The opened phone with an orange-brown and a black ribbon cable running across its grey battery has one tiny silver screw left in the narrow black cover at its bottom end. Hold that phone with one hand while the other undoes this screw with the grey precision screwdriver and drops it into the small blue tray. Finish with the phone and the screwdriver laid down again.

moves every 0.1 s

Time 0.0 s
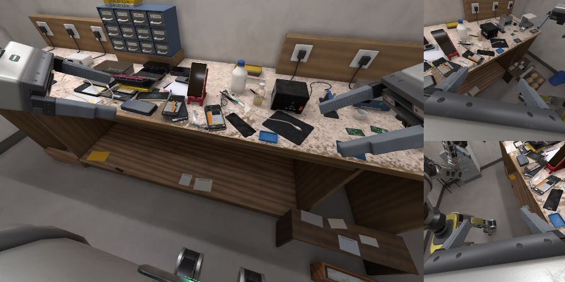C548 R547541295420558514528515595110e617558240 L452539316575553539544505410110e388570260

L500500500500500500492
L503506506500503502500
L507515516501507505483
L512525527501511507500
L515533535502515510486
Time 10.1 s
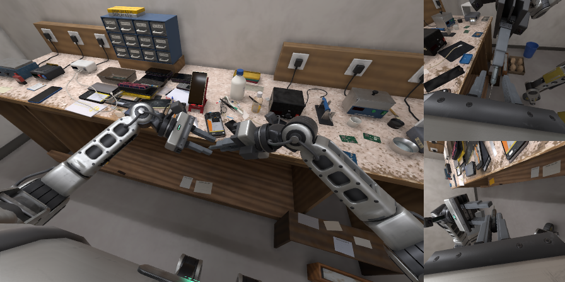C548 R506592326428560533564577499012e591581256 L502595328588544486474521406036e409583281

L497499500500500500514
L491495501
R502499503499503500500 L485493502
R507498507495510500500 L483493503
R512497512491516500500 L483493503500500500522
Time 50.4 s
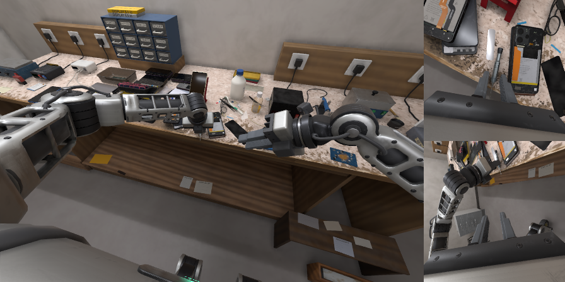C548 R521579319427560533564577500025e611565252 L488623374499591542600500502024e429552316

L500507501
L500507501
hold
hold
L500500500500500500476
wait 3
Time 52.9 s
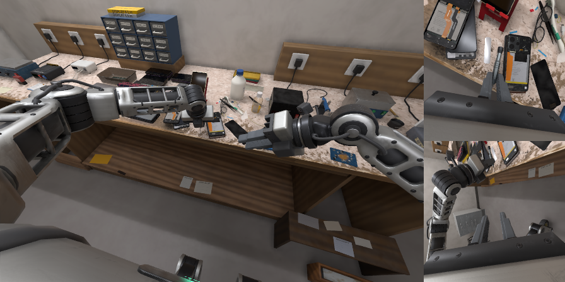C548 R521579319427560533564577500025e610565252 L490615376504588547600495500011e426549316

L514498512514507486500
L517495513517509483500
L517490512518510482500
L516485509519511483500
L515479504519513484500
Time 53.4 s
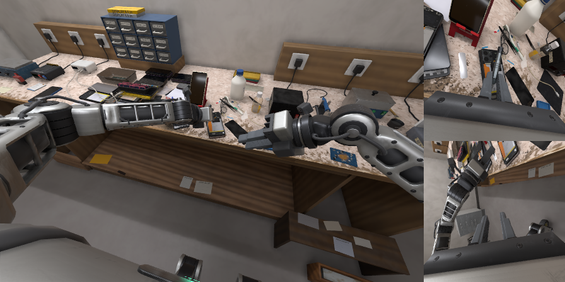C548 R521579319427560533564577500025e611565252 L498610381539563567592469476011e418554311

L514475499519514485500
L513472494519515487500
L512471490519516488500
L511470485519517490500
L511471480519518492500
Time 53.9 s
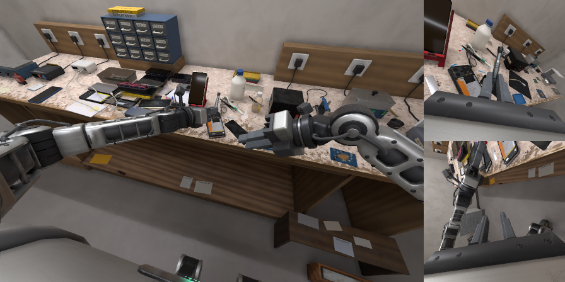C548 R521579319427560533564577500025e611565252 L505594376570527566571465439011e409563301

L510473475519519494500
L509476472519520495500
L507480468518521498500
L506484465517522500500
L504490464516522502500
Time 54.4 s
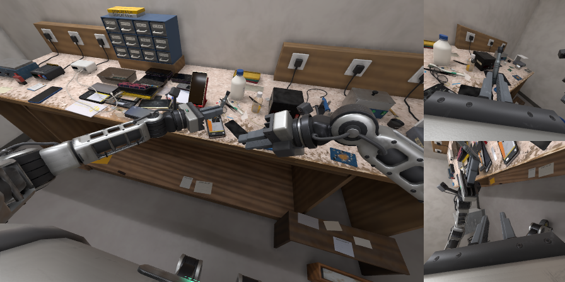C548 R521579319427560533564577500025e611565252 L509583359592505539539488409011e404570291

L501497463515522505500
L497504464515522508500
R499501500 L494510465514522510500
R495504503 L489518468511521513500
R489509505500501500500 L484524471510519516500
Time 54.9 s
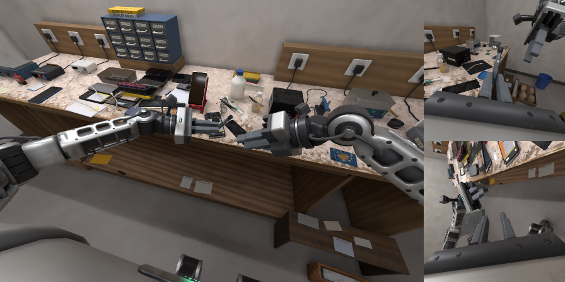C548 R520581320427560533564577500025e610565252 L505589340598518502499516401011e399565291

R483513508 L479528476508517518500
R479516509 L477529481505514518500
R479517510 L479525487503510515500
R480517510 L484518491503507511500
R481516509 L491509496502504506500
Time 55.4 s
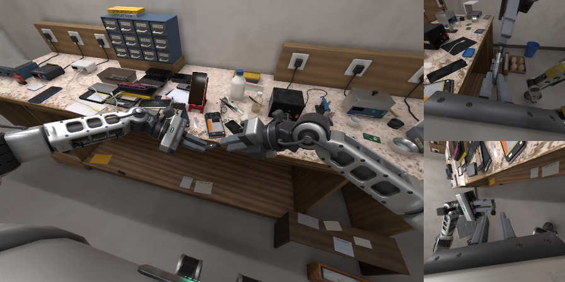C548 R509589325427560533564577499025e602570258 L495601332589544485474521406011e396558292

R481515508 L497503499
R482515508
R483514508
R486511507
R489509505
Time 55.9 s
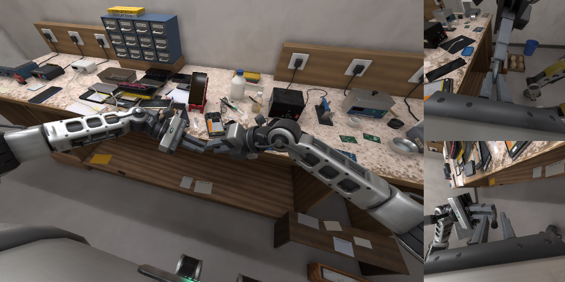C548 R500597329427560534564577499025e593574262 L495601332588544485473521406011e396557292

R492507504
R495505503
R497503501
R499501500
hold
hold
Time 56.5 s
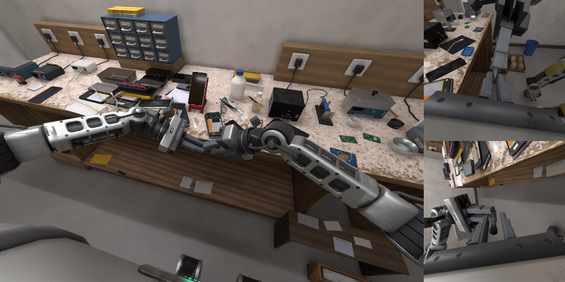C548 R498599330428560534564577499025e590575263 L495601332588544485474521406011e396557292

R500500500500500500475
hold
hold
hold
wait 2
L500500500500500500525
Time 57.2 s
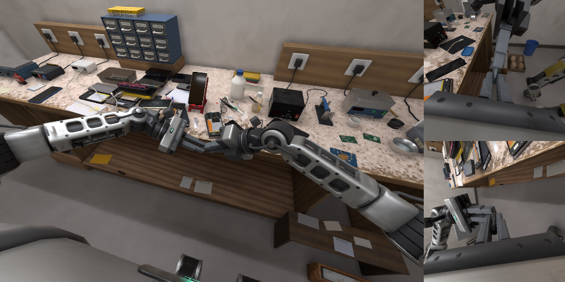C548 R498599330427560534564577500012e590575263 L495601332588544485473521406016e396557292

hold
hold
R500499500
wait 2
L496498500500500500511e497494501
L490494502e494492498
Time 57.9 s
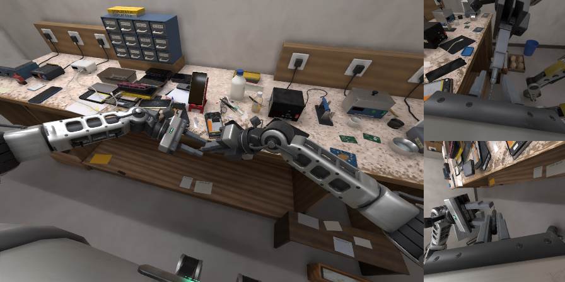C548 R498599330428560534564577499012e590575264 L494601332588544485473521406046e395556292

L485490508500497499506e492492495
L484489516500492498500
R502500502498503500500 L489490527500486496507
R507499504495509500500 L500493536499481494500
R511497507492514500500 L506496542499477493505
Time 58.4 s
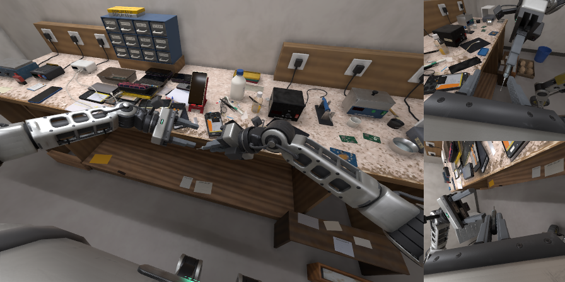C548 R499598331430561536563577493012e591575263 L489596343592539503494521403059e392554290

R515497509490519499500 L505499543499475493500
R517496510488521499500 L500500542499475494505
R518495509488522500500 L495501541498475495500
R518496509488522500500 L492501540498475495505
R518496509488522500500 L488504537497475495500
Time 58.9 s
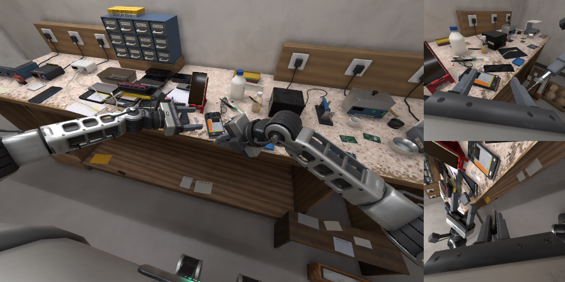C548 R508596336446571546553571454012e590575264 L488596366585530544540517410074e395559290

R518496510488522499500 L483506535497475495504
R518496509488522499500e495493510 L480508533497475496500
R518496508488522500500 L477510530496475497505
R518496508487522500500 L474511527496475497500
R518496508487522500500 L471513523496475497505
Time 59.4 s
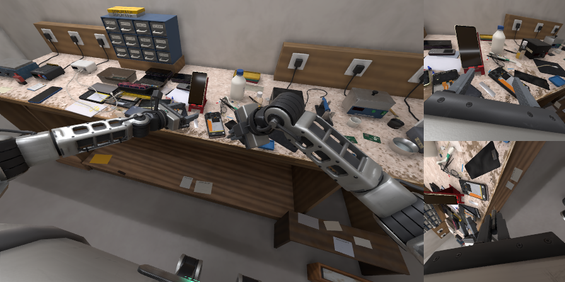C548 R518594341466582546527556422012e587573269 L477601383558529576578507438083e398561292

R518496508488522499500 L469515519495475498500
R518496507488522499500 L467516515495475499505
R518496507488522500500 L465517511495475499500e506508500
R517496506488522500500 L468517507495477499505
R517496506488522499500 L473514504496482500500
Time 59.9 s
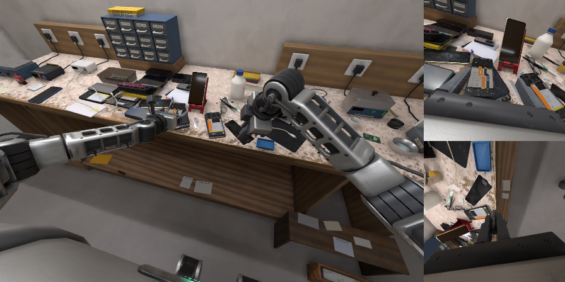C548 R528592345484592536491535407012e582568275 L459610391520535591598500478098e400564293

R517496506488522499500 L482509502497488501500
R517495506488522500500 L492504501
R517495506488522500500
R517495506488522499500 L500500500500500500500
R516495505488522499500
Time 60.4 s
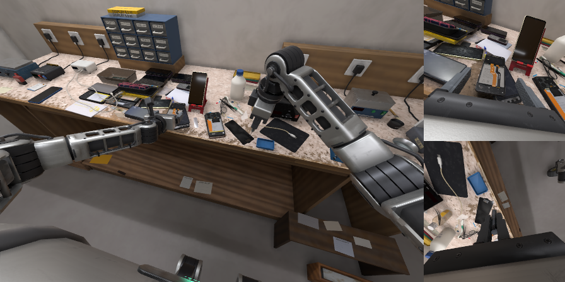C548 R538590348497598518452514413012e576561281 L454612391510538592599500489098e401565293

R516495505488522499500
R514495505489519500500
R511496504492516500500
R508497503495511499500
R504499501
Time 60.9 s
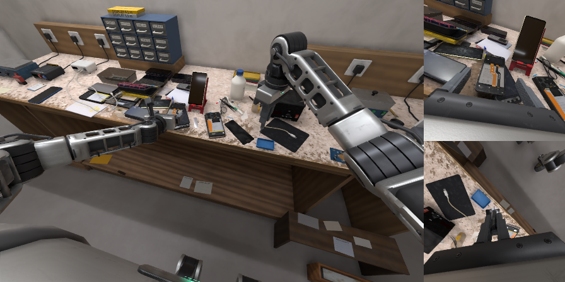C548 R544587350500600500426500432012e570553286 L454612391510538592599500489098e401565293

hold
R500500500500500500500
hold
hold
hold
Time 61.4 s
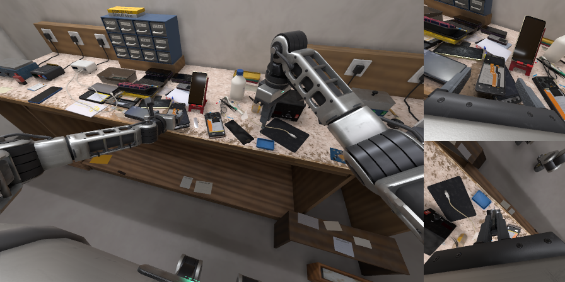C548 R545587350501600500426500433012e570553286 L454612391510538592599500489098e401565293

L501506505500500500497
L501513509
L502515509
L501514507501501499497
L501512504
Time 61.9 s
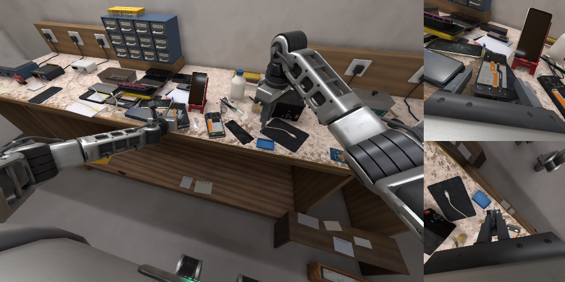C548 R545587350501600500426500433012e570553286 L455619395511537592599500488092e406568294

L500510501500500500500
L500506499
hold
L500500500
L500500501500500500460
L500500500500500500460
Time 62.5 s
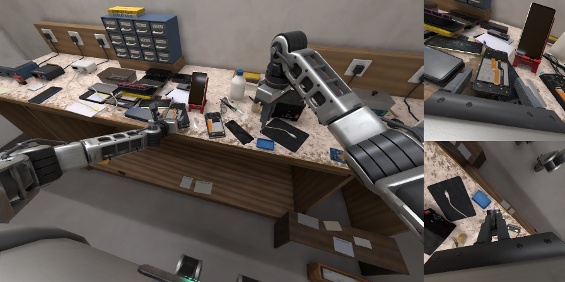C548 R545587350501600500426500433012e570553286 L455621395511537592599500488092e407570294

L500499500500500500460
L500499500500500500490
L500499500500500500490
L500499500500500500490
hold
hold
L500500500
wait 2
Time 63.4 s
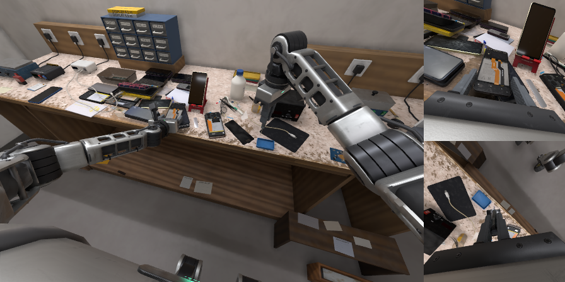C548 R545587350501600500426500433012e570553286 L455621395511538592599500488074e407570294

L500493500
L500486499
L499481495
L499483491
L499489494
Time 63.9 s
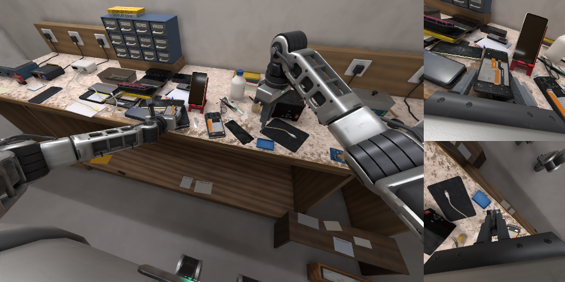C548 R545587350501600500426500433012e570553286 L455614393511538592599500488074e403566294

hold
hold
hold
hold
R500500500500481501500 L499499490
R500500500500463501500 L498499479501500500500
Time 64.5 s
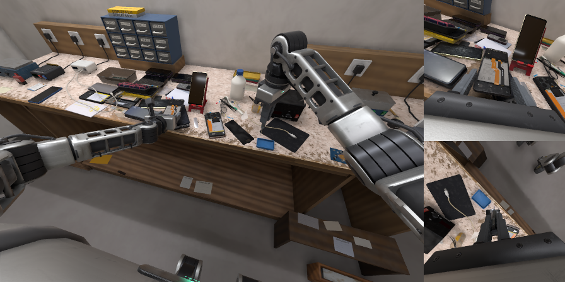C548 R544587350500600500434500425012e571553286 L455613391511538592599500488074e401565293

R501500499500457501500e510491501 L499499468
R500500500500457500500 L504500463
R500499500500456500500 L521500465500502500500
R500500500500456501500 L539500471500504500500
R501500500501457501500 L552501477500505500500
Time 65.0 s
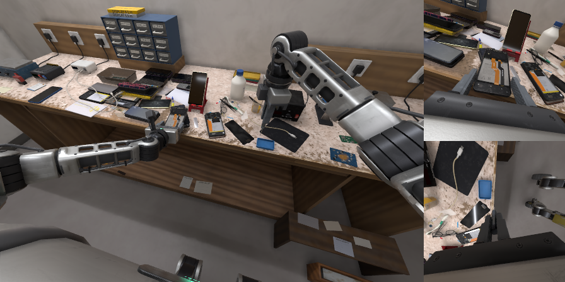C548 R545587350500600499510500400012e575549287 L463613374513537592599500486074e398567288

R500500499501457500500 L556501480500506500500
R500499500500456500500 L557500481501506500500
R500500500500456500500 L556500482501506500500
R501500500500457500500 L557500482500506500500
R500500500500457500500 L557500482500506500500
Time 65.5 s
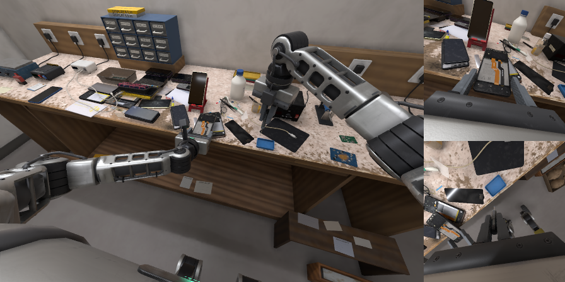C548 R545587350500600500579500439012e577546287 L493614363523537590597500475074e414578292

R500499500500456500500 L555500482500505499500e537515508
R500500500501456500500 L553501482500505499500e537513507
R500500500500456501500 L549502484501505500500e536511504
R498500499500456500500 L543504485501504500500
R486503497500457500500 L536505487500503500500
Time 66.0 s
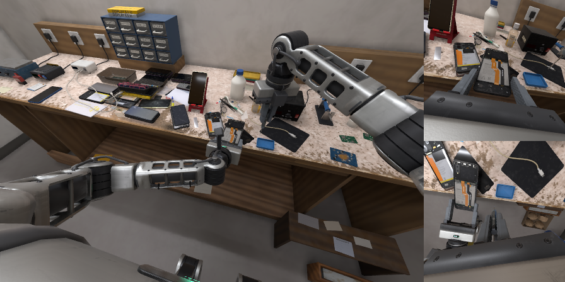C548 R544587350500600500598500517012e578543287 L521615354531537588594500467074e433585294

R474507496500460500500 L531506489500503500500
R467511495500474500500 L524505492
R467514495 L518504493500502499500
R470516495 L510502496
R475516496
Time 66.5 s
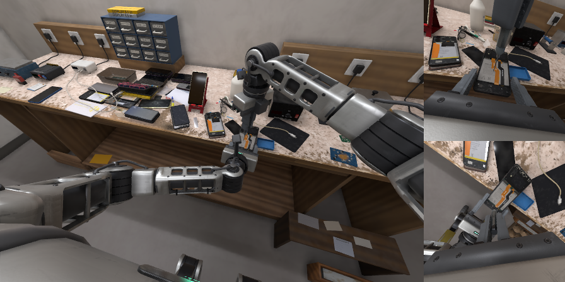C548 R529593348500600500584500554012e569546289 L533617350534537586593500463074e443587294

R484514497
R493510498
R497507499e497507498
R499505500
L500500500
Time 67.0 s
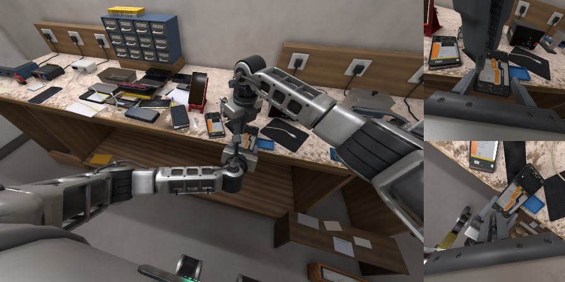C548 R524599347500600500585500553012e566549288 L533617350534537586593499463074e443587294

hold
hold
hold
hold
R500500500500523500500
R500500501500547500500
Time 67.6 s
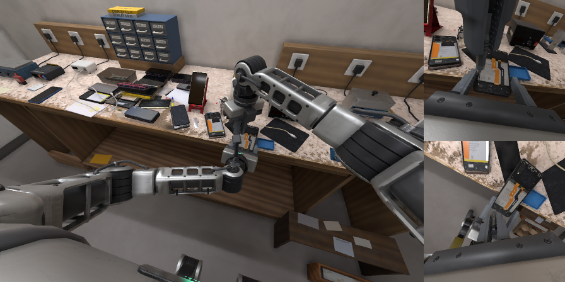C548 R524599347500600500595500532012e566549288 L533618350534537586593499463074e443587293

R500501501500555500500
R500501500500556500500
R500501500500556500500
R500500501500556500500
R500500501500556500500e494508499
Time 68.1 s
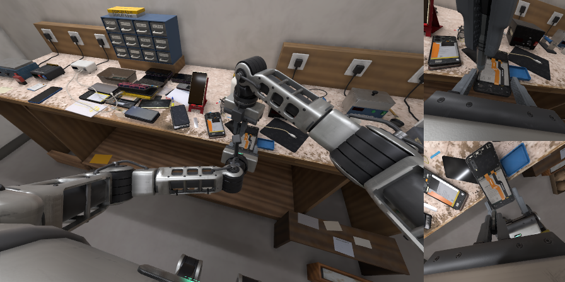C548 R524599347499600500575501433012e565552288 L533618350534537586593499463074e443587293

R499500500499556500500
R499501500499556500500
R500500500500556499500
R500500500500556499500
R500500500500557500500
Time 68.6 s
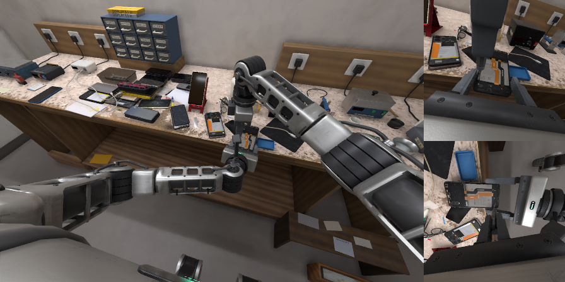C548 R524599347500600500479500402012e562555287 L533617350534537586593499463074e443587294

R500500500500557500500
R500500500500552500500e493508497
R500500500500533500500
hold
hold
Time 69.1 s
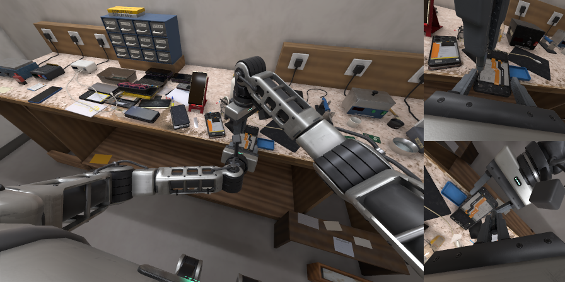C548 R524600347500600500426500433012e559558286 L533617350534537586593499463074e443587294

R500500500500500500500
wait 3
R500501500500498500500
R500503500500496500500
R500503500
R500503500
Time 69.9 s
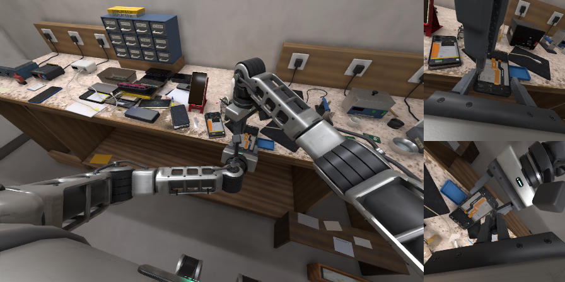C548 R524600347500600500429500430012e559558286 L533618350534537586593499463074e443587293

hold
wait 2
R500502499
R500503499500496500500
R500503499500476500500
R500503499500454500500 L500498500501500501500
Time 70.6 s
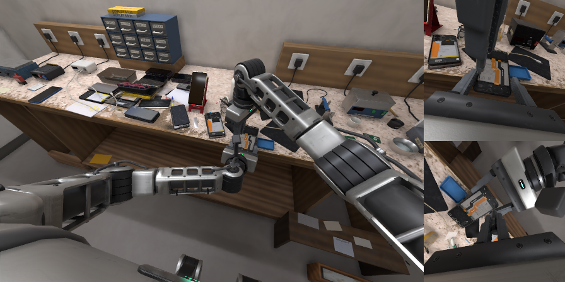C548 R524601347500600500440500420012e560558286 L533618350534537586593499464074e443587293

R501502499500443500500
R501502499500441500500
R501503499500440500500
R500503499500440500500
R500502499500441500500e503496501
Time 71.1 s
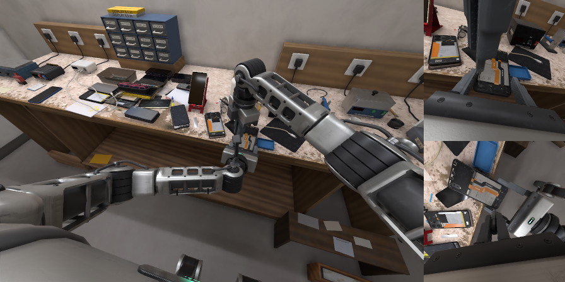C548 R524601347499600500543500410012e563554287 L533618350534537586593500464074e443587293

R501502499500441500500
R501502500500440500500
R501502500500440500500
R500502500500441500500
R500502499500441500500
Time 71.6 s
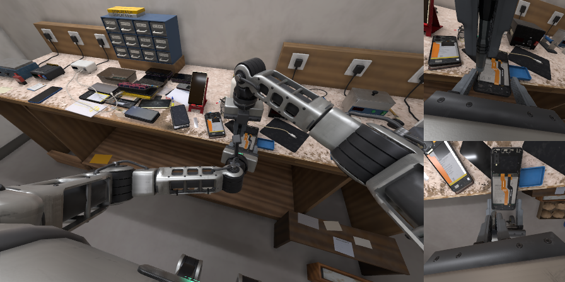C548 R524601347500600500600500497012e565551288 L533618350534537586593500464074e443587293

R500501499501441500500
R500502500501440500500e503498500
R501502500500440500500
R500502500500441500500
R500502500500441500500
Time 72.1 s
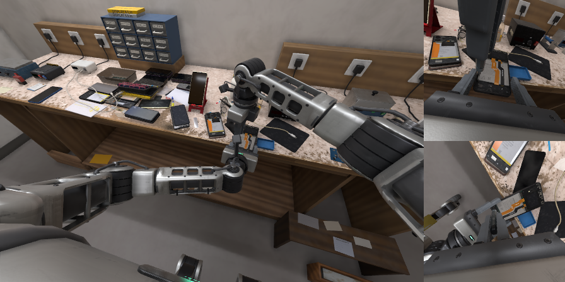C548 R524601347500600500548500588012e566548289 L533618350534537586593500464074e443587293

R500502500500440500500
R500502500500440500500
R500501499500441500500
R500501499500441500500e500500501
R500502500499440500500
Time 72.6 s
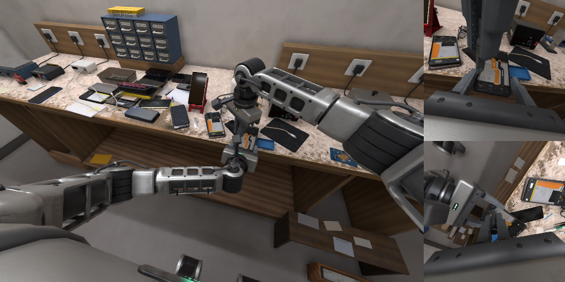C548 R524600347500600501443500582012e567545289 L533618350534537586593500463074e443587293

R499502500499440500500 L500499500
R500502499500441500500
R500501499500441501500
R500501499500444500500
R500499500500465500500
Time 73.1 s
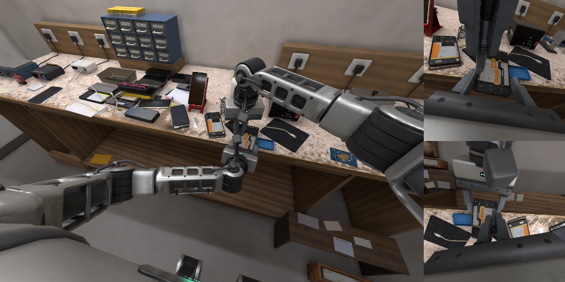C548 R524600347499600500401500488012e568543290 L533618350534537586593500464074e443587294

R500497500500491500500
R500497500500522500500
R500497500500546500500
R500499500499556500500
R500500500499558500500e498505499
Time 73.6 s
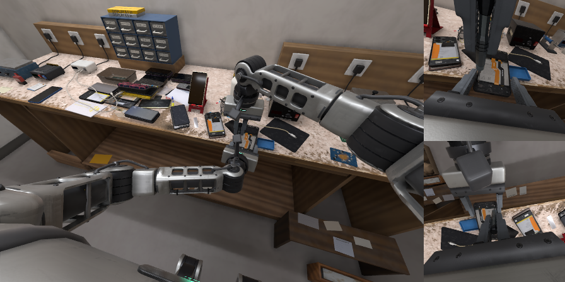C548 R524599347500600500406500533012e567543290 L533617350534537587593500463074e443587294

R500500500500559500500
R500500499500559500500
R500500499500558500500
R500500500500558500500
R500499500500559500500e498507499
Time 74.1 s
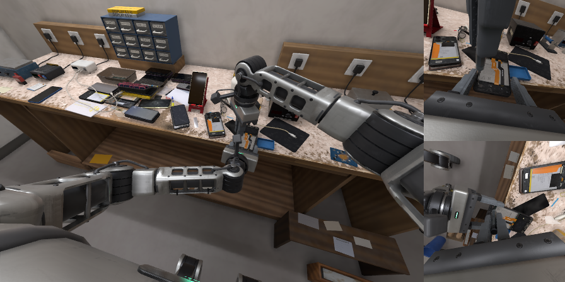C548 R524599347499600500487500599012e567545289 L533617350534537586593500463074e443587294

R499499500500559500500
R499500500500559500500
R500500500500559500500
R500500499499558500500
R500500499499558500500
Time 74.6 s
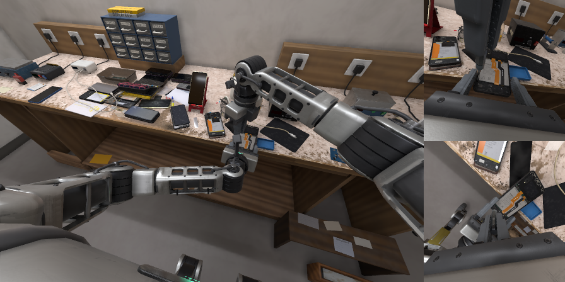C548 R524599347499600500583501556012e566548289 L533617350534537586593500463074e443587294

R500500500500559500500
R500500500500559499500e496508498
R500500500500559500500
R499500500500559500500
R500500500499559500500
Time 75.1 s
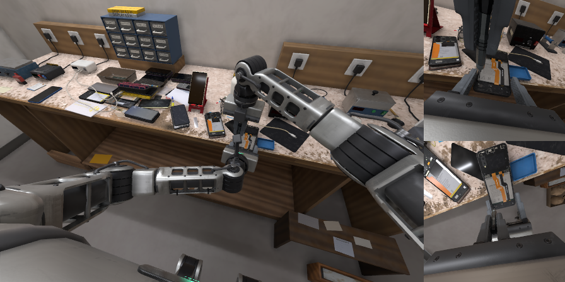C548 R524599347499600500587501451012e565552288 L533617350534537586593500463074e443587294

R500500500499558500500
R500500500500558500500
R500500500500559499500
R500500500500559499500e493508498
R500500500500559500500
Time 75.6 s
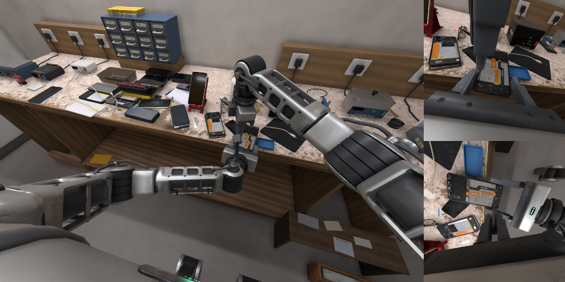C548 R524599347500600500496500400012e562555287 L533617350534537586593500463074e443587294

R500500500500559500500
R500500500500554500500
R500500500500534500500
hold
R500500500500502500500
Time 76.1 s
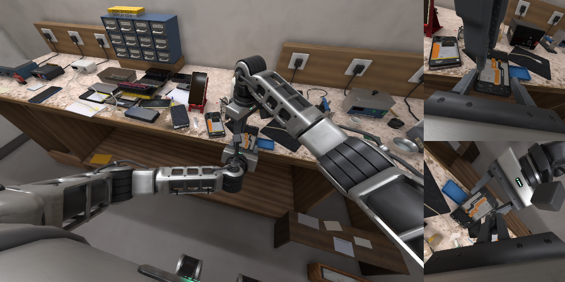C548 R524599347500600500429500430012e560557286 L533617350534537586593500463074e443587294

hold
hold
R499501500
R499503500
R499503500
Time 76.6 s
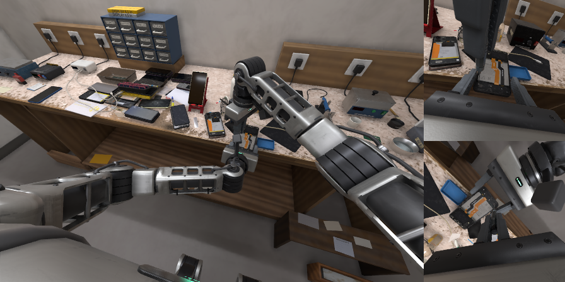C548 R524600347500600500429500430012e560557286 L533617350534537586593500463074e443587294

R500503500
R500502500
R500503499
R500504499
R500504499
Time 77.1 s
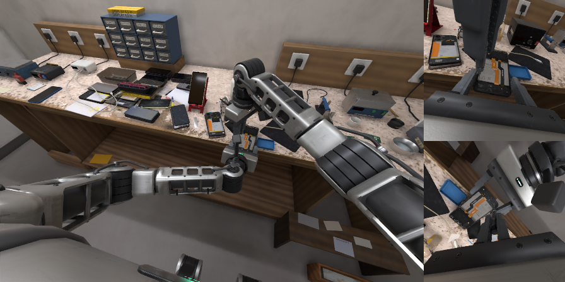C548 R524601347500600500429500430012e560558286 L533618350534538586593500464074e443587293

hold
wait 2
R501504499499490500500
R501504499499479500500
R501504499500474500500
R500504499500472500500
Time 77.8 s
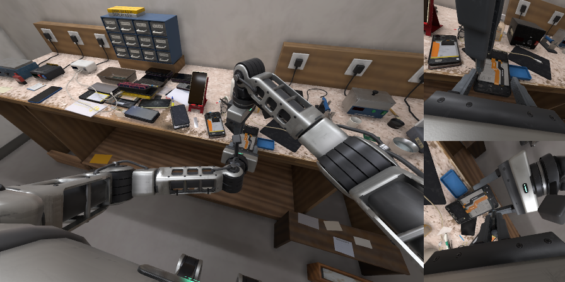C548 R524601347500600500448500414012e561557286 L533618350534537586593499464074e443587293

R500504499500472500500
R501504499499472500500
R501504499499472500500
R501504499500474500500
R500504499500483500500
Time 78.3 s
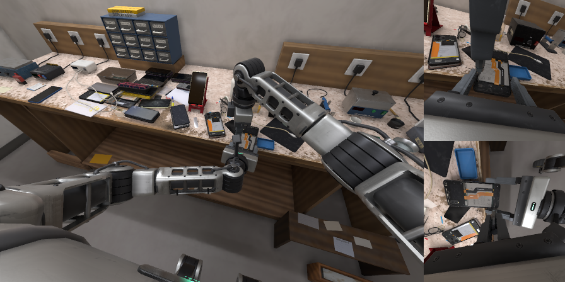C548 R524601347500600500497500400012e562555287 L533618350534537586593499464074e443587293

hold
hold
R501504499500477501500
R501504499500455501500e503501499
R501504499500447500500
